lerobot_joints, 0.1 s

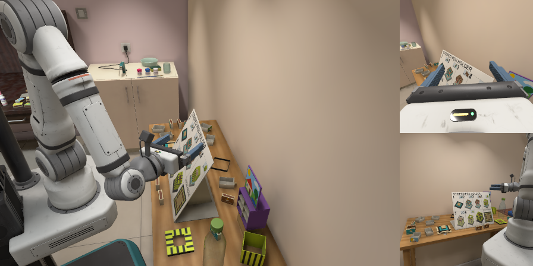R joints 69 10 142 83 89 21, 371 -199 314, 90 43 -8, 44 -89 13, 110. Torso joints 440. Base. Camera 90 -715 734, 46 70 -55, 84 -54 3
{"j1.pos": 69.4, "j2.pos": 9.6, "j3.pos": 141.5, "j4.pos": 83.3, "j5.pos": 88.6, "j6.pos": 21.3, "grip.pos": 100, "t1.pos": 440.4, "forward.pos": 0.0, "left.pos": 0.0, "turn_left.pos": 0.0}

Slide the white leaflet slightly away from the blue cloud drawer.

{"j1.pos": 66.6, "j2.pos": 10.3, "j3.pos": 137.2, "j4.pos": 79.2, "j5.pos": 88.9, "j6.pos": 25.3, "grip.pos": 64, "t1.pos": 440.4, "forward.pos": 0.2, "left.pos": 0.0, "turn_left.pos": 0.0}
